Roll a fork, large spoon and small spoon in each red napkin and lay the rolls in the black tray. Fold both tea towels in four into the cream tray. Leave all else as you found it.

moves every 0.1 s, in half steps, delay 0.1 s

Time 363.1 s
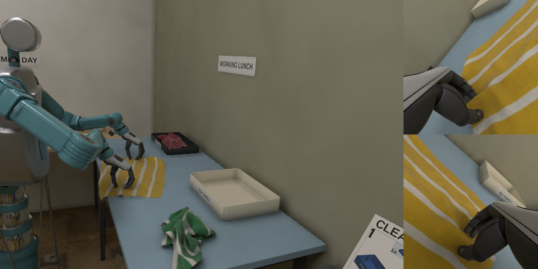C514 R426630554500600500600500506025t514523625i521562625m504562625e412572481 L420631646501600500400501492020t514474624i521440625m504439625e325591658

Rt501506500i500495500m500496500 Lt501495500i500505500m500504500
R503510499t501506500i500495500m500496500 L497510501t501495500i500505500m500504500
Rt501507500i500495500m500496500 Lt501495500i500505500m500504500
Rt501502500i500494500m500496500 Lt500495500i500505500m500504500
R502508496i500494500m500495501 L500512500t500494500i500506499m500504500
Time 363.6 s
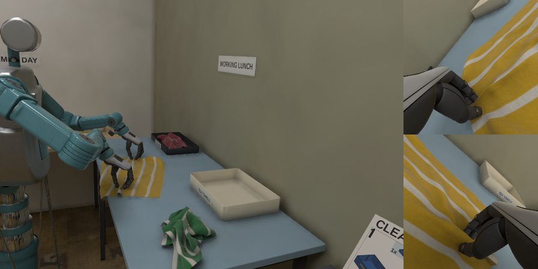C514 R426630554500600500600500506014t515527625i521555626m504556625e412572481 L420631646501600500400501492008t515469625i521446626m504445625e325591658

Ri500494499m500495500 Lt500494500i500506499m500505500
R501510498i500493499m500495500 Lt501493500i500506499m500505500
Rm500494500 Lt501499499m500505500
Rm500495500 Lt501499499m500506500
Rt501513497i499494498m500497498 L497512501t502486496i499507497m500503498
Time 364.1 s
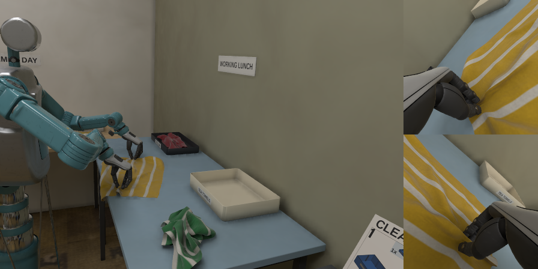C514 R427630554500600500600500506006t515527625i521547624m504548626e412572481 L420631646501600500400501492001t514467625i521451625m504451625e325591658

Rt502524493i498489495m501495496 Lt503476493i498512495m500504497
Rt503531489i498485492m501493495 Lt504468488i498517492m501506495
hold
Rt503526490
hold
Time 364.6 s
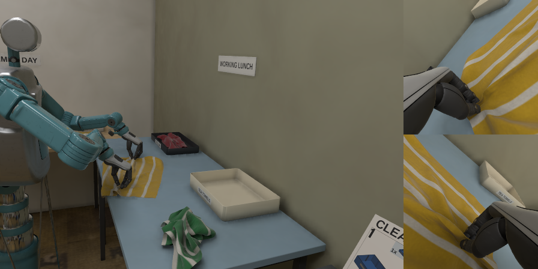C514 R426631554500600500600500506000t516533624i520546624m504547624e412572481 L420631646501600500400501492000t514464625i520451625m505450625e325591658

L500512500
R500510500i498484492
hold
hold
Rt502527490m501492497
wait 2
L500510500
R500508500
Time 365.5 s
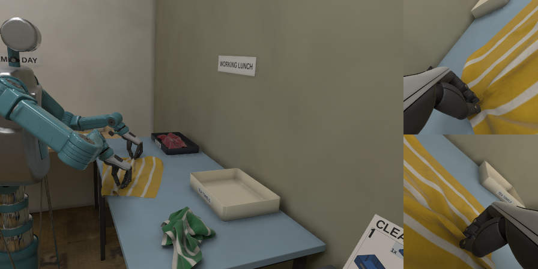C514 R427631554500600500600500506000t516533624i522546624m507546625e412572481 L420631646501600500400501492000t514464625i520451625m505450625e325591658

hold
R500510500
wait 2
R500500500 L498504499
R503490499500498500500 L497496501499498502500
R506476500500496500500 L499482502
R509462499500494500500 L502468501500498500500
R513450499501492498500 L502456501500496500500
